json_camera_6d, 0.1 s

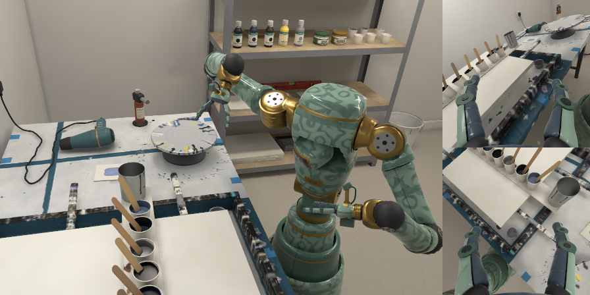R -27 -71 1116, -35 93 -9, -85 -27 45, 83, tips 0 -50 96, 0 49 97. L 220 143 972, -89 -5 46, 46 -3 89, 83, tips 0 50 96, 0 -49 97. Camera 850, 5 -85 -52
{"right": {"position": [-0.027, -0.071, 1.116], "rotation": [-0.396, -0.230, -0.889, -0.850, -0.275, 0.450], "gripper": 0.083, "thumb": [0.000, -0.050, 0.096], "index": [0.000, 0.049, 0.097]}, "left": {"position": [0.220, 0.143, 0.972], "rotation": [0.035, -0.998, -0.048, 0.461, -0.026, 0.887], "gripper": 0.083, "thumb": [0.000, 0.050, 0.096], "index": [0.000, -0.049, 0.097]}}

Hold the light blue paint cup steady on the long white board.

{"right": {"position": [-0.028, -0.054, 1.126], "rotation": [-0.395, -0.230, -0.889, -0.850, -0.274, 0.449], "gripper": 0.083, "thumb": [0.000, -0.049, 0.096], "index": [0.000, 0.049, 0.097]}, "left": {"position": [0.220, 0.160, 0.982], "rotation": [0.037, -0.998, -0.047, 0.461, -0.025, 0.887], "gripper": 0.083, "thumb": [0.000, 0.050, 0.096], "index": [0.000, -0.049, 0.097]}}
